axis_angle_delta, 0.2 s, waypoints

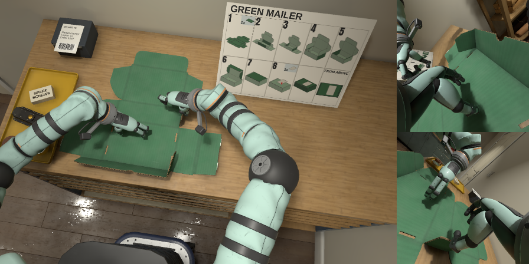R 596 -68 88, 7 23 -97, 29 93 24, 26, tips 13 13 90, 13 66 91, 5 36 63. L 512 53 38, 0 2 -100, -7 100 2, 60, tips 12 -3 105, 18 -75 105, 3 -76 105. Base. Camera 214 -200 950, 34 5 -94, 14 -99 0

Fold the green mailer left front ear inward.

right position: -1.0 -0.2 0.4; rotation: -0.85 0.32 0.41 1.2; gripper: 2.6; thumb: 0.1 0.0 0.0; index: 0.0 0.0 0.0; middle: 0.0 0.0 0.0
left position: -1.1 0.3 3.0; rotation: 0.15 0.11 0.98 6.1; gripper: 6.0; thumb: 0.0 0.0 0.0; index: 0.0 0.0 0.0; middle: 0.0 0.1 0.0
base: 0.0 0.0 0.0
